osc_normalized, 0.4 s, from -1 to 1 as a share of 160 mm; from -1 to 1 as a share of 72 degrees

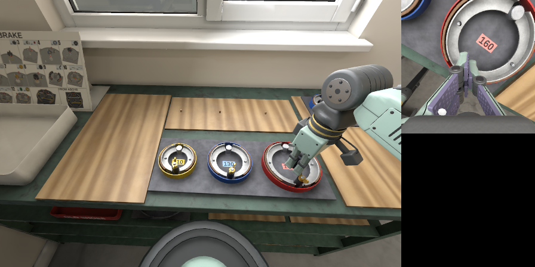R 496 -246 81, -1 0 -100, 57 -82 0, 0. Base. Camera 235 3 493, 67 3 -74, 4 -100 0

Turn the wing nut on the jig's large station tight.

[-0.082, -0.194, 0.016, 0.000, 0.000, 0.000, 1.00, 0.000, 0.000, 0.000]
